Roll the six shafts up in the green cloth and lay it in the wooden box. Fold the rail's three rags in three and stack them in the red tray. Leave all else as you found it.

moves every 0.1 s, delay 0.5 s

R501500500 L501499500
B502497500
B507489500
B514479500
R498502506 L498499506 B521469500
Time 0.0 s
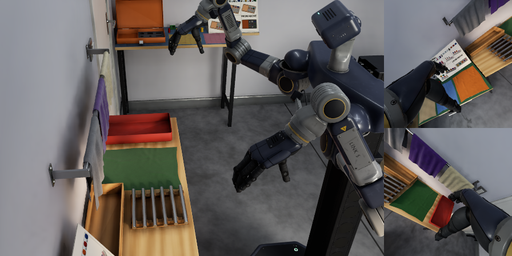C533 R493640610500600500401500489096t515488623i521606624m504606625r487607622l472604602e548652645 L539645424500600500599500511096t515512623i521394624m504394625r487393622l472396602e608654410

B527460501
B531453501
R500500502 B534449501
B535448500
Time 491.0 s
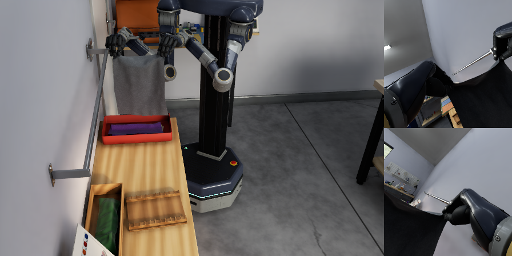C533 R413666663501550413492414450000t513539625i521548625m503548626r487547622l473549609e463719731 L461666666462550422514586548000t515461625i520448626m503453625r488453622l472450610e534700671

R498501501 L497501502e498506507
hold
R501500500500499500500 L501500501
hold
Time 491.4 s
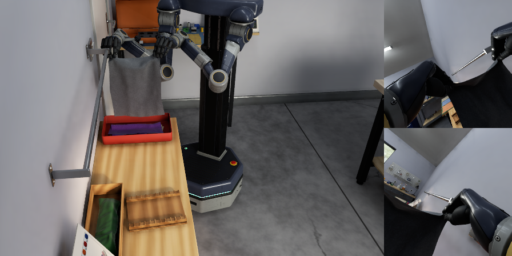C533 R408668663502550413493414450000t513539625i521548625m503548626r487547622l473549609e460719731 L456668668463550421514587548000t515461625i520448626m503453625r488453622l472450610e530703675

hold
hold
hold
R502498501 L502499501
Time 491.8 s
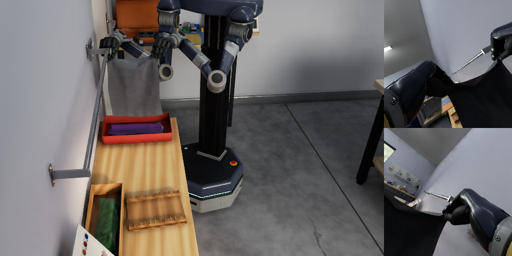C533 R407669663503550413493414450000t513539625i521548625m503548626r487547622l473549609e459718731 L455668668463550421514587548000t515461625i520448626m503453625r488453622l472450610e529705677

L503499501
hold
L501500500500499500500
hold
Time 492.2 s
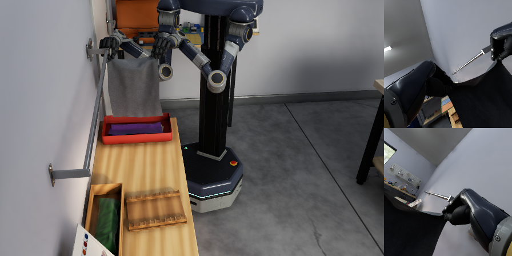C533 R407669663503550413493414450000t513539625i521548625m503548626r487547622l473549609e459718731 L455669668463550421514587548000t515461625i520448626m503453625r488453622l472450610e529705677

L501499501
hold
hold
hold
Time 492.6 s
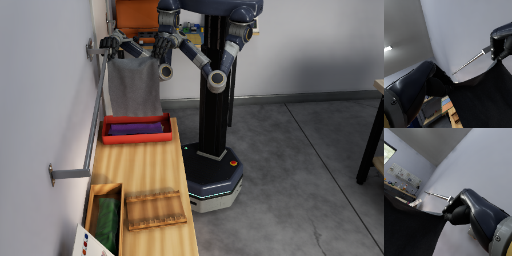C533 R408668663503550413493414450000t513539625i521548625m503548626r487547622l473549609e459718730 L455669668464550421514586548000t515461625i520448626m503453625r488453622l472450610e529705677

hold
hold
hold
hold
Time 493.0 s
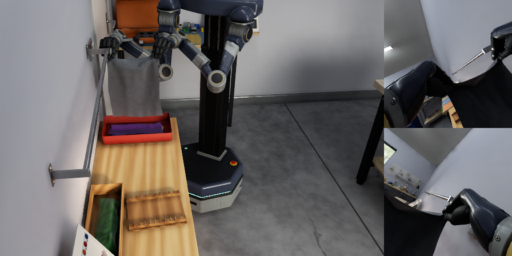C533 R408668663503550413493414450000t513539625i521548625m503548626r487547622l473549609e459718730 L455668668464550421514586548000t515461625i520448626m503453625r488453622l472450610e529705677

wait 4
R501502501 L501502501
R500505500 L500505502
R500509500 L499509502
R499511500 L499512502
R499513500 L500513501
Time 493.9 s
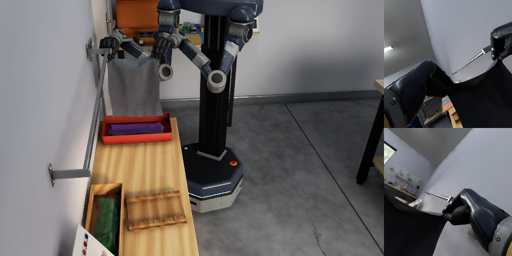C533 R408668663503550413493414450000t513539625i521548625m503548626r487547622l473549609e459718730 L455668668464550421514586548000t515461625i520448626m503453625r488453622l472450610e529705677

R500513500 L500513501
R501513497e507504504 L501513498
R501513494 L502513495
R502513491 L502513491
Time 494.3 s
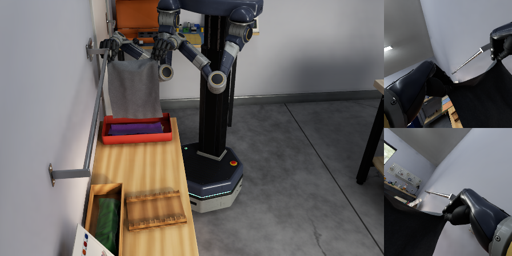C533 R407672663503550413493414450000t513539625i521548625m503548626r487547622l473549609e460720733 L454672669464550421514586548000t515461625i520448626m503453625r488453622l472450610e530707678

R503513489 L502513488
R502514487 L502514487
R502514487501500500500 L502514487501500500500
R503514485502500500500 L503515485502500500500e515504498
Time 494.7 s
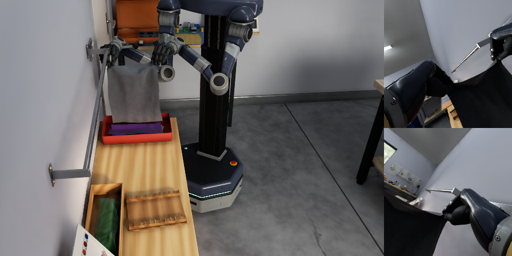C533 R407678661503550413493414450000t513539625i521548625m503548626r487547622l473549609e462722735 L454678668464550421514587548000t515461625i520448626m503453625r488453622l472450610e534710679

R503515484503501500500 L503516483503500499500e515503497
R503516482504501500500 L503517482504500499500e515504499
R503516482504500500500 L503516482504500499500e514504500
R503515482504500499500 L503515482504500499500e513503500
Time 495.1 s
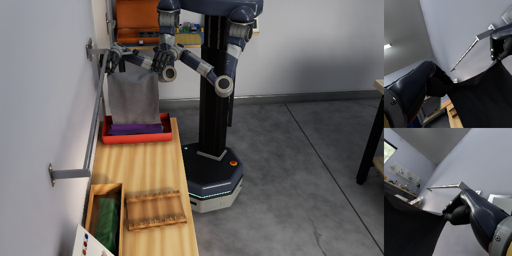C533 R407685655503550414493414450000t513539625i521548625m503548626r487547622l473549609e464723737 L455685662464550421513586549000t515461625i520448626m503453625r488453622l472450610e540713680

R503515482505500499500 L502515482505500499500
R502514483505500500500 L502514483505500499500
R502513485504500500500 L502513484504500498500
R502510487503500499500 L502511487503500499500
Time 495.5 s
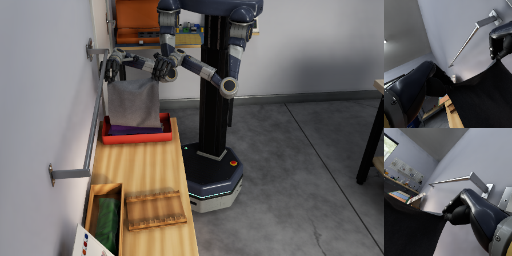C533 R408692647503555416493417445000t513539625i521548625m503548626r487547622l473549609e465723736 L456692654465555424515583553000t515461625i520448626m503453625r488453622l472450610e546714679

R502508489503500499500 L502508489503500499500
R501506493503500500500 L502505493
R501503496 L502503496502500500500
L501502499
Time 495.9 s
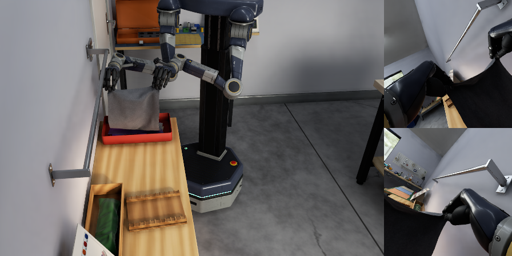C533 R409699640503561420492421439000t513539625i521548625m503548626r487547622l473549609e465721734 L457699646466561428516579559000t515460625i520448626m503453625r488453622l472450610e551715680

hold
hold
hold
hold
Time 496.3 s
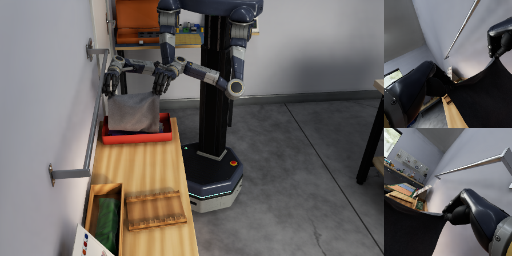C533 R410702636504564423492423436000t513539625i521548625m503548626r487547622l473549609e465720732 L457702642466564430517577562000t515460625i520448626m503453625r488453622l472450610e553716680

hold
hold
hold
hold
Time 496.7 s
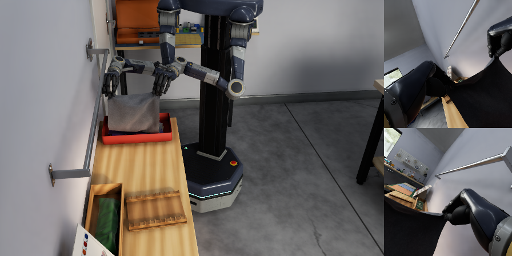C533 R410702636504564423492423436000t513539625i521548625m503548627r487547622l473549609e465720732 L457702642466564431517576562000t515460625i520448626m503453625r488453622l472450610e553716680

hold
hold
hold
hold
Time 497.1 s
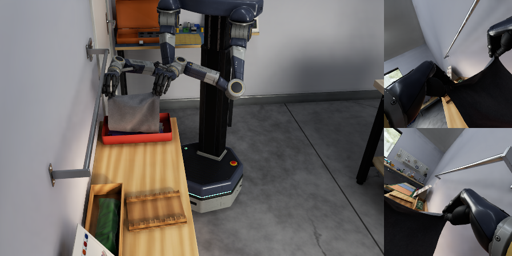C533 R410702636504564423492423436000t513539625i521548625m503548626r487547622l473549609e465720732 L457702642466564431517576562000t515460625i520448626m503453625r488453622l472450610e553716680

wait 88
R500501503501500500500 L500500503
R500503506 L500502505501500499500
R500506509502500500500 L500506508
R500508512502500499500 L500509511502500499500
R499510515503500499500 L500511513503500499500
R499512517504500500500 L499512515504500499500e497502503
R499513517504500500500 L499513516504500499500
R499514517504500499500 L499513515504500499500
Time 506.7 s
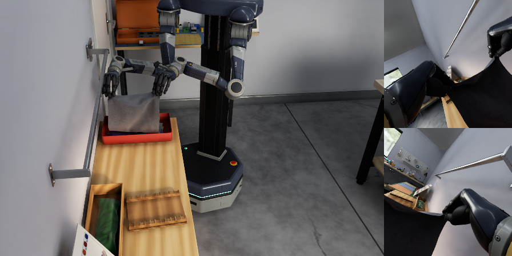C533 R410703637504565424492424435000t513540625i521548625m503548627r487547622l473549609e465721733 L457703643467565431517576563000t515460625i520448626m503453625r488453622l472450610e552717681

R499514516504500499500 L499514514504500499500
R499513515504500499500 L499513513504500499500
R500513514505500499500e502503504 L500513511504500499500
R499513513505500500500 L500514510505500498500
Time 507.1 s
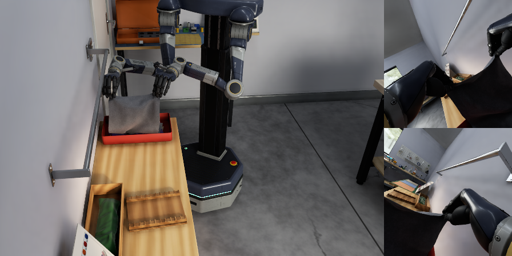C533 R409709644504568427491428432000t513540625i521549625m503548627r487547622l473549609e465724738 L456709649468568435519572566000t515460625i520448626m503453625r488453622l472450610e551718683

R500515512505500500500 L500515511505500498500
R499516513506500499500 L500516511505500498500
R500516513506500499500 L499516511506500499500
R500516512506500499500 L499516510506500499500e498501503
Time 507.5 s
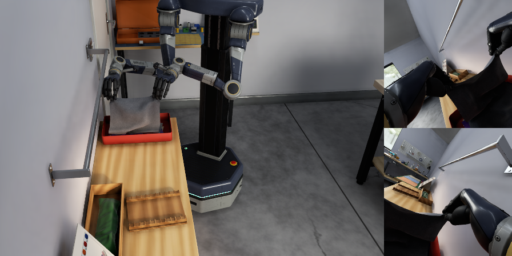C533 R408715650505573431490432427000t513540625i521549625m503548627r487547622l473549609e466726741 L456715655468573439519568571000t515460625i520448626m503453625r488453622l472450610e550720686

R500514510505500499500 L500515509505500498500
R500512509505500499500 L500512507504500498500
R500509507 L500509505504500499500
R500505504502500500500 L500505504
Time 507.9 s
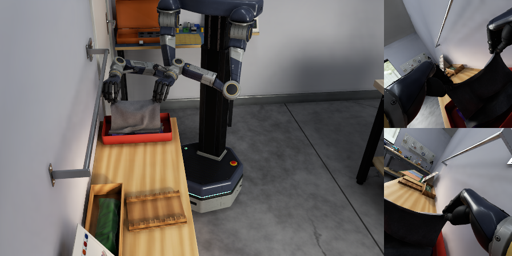C533 R407722656506578438490438422000t513540625i521549625m503548627r487547622l473549609e466727745 L455722660471578445521562576000t515460625i520448626m503453625r488453622l472450610e549722689

hold
R501500501 L501500501
hold
hold
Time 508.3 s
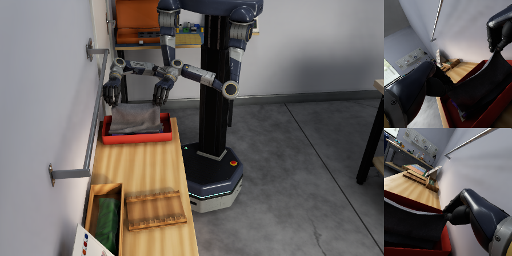C533 R407729660507582444489445417000t513540625i521549625m503548627r487547622l473549609e465728747 L455729663472582451522556580000t515460625i520448626m503453625r488453622l472450610e548723690

hold
L501499501
hold
hold
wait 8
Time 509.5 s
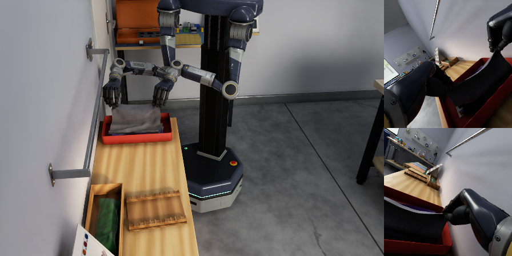C533 R407730661507583445489446417000t513540625i521549625m503548627r487547622l473549609e465728747 L455730664472583452522555581000t515460625i520448626m503453625r488453622l472450610e548723690

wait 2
R501496498499500500500 L501496499499500501500
R502491496497500501500 L502492497498500501500
R502486493495500501500 L502487494496500501500
R502482490494500501500 L502482492494500502500
R503479488493500501500 L502479491492500502500
R503477488492500501500 L502477490492500502500e501494490
R502476490492500501500 L502477491493500503500e500494490
R501478492492500501500 L502478493493500503500e500495492
R501479493493500501500 L502480495493500502500
